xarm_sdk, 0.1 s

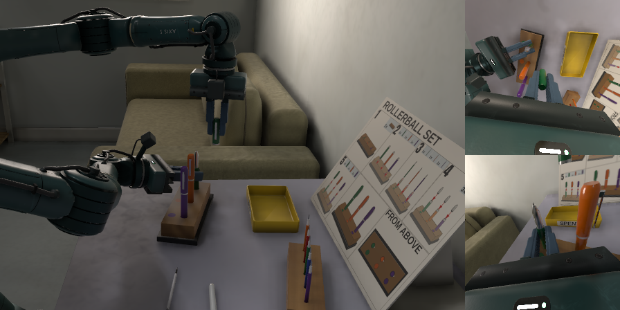R 548 169 81, 96 19 -19, 19 -98 1, 13. L 583 126 205, -1 0 -100, 93 -36 -1, 15. Base. Camera 358 -798 548, 25 89 -39, 97 -25 5
right.set_servo_cartesian([547.5, 169.2, 80.6, 175.7, -78.9, 15.5])
right.set_gripper_position(99)
left.set_servo_cartesian([582.5, 126.2, 204.8, -179.5, 0.1, 69.0])
left.set_gripper_position(113)
base.move(0.0, 0.0, 0.0)

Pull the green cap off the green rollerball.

right.set_servo_cartesian([547.6, 169.0, 80.6, 175.2, -78.8, 15.9])
right.set_gripper_position(3)
left.set_servo_cartesian([610.8, 90.6, 171.8, -179.8, 0.0, 69.0])
left.set_gripper_position(0)
base.move(0.0, 0.2, 0.0)
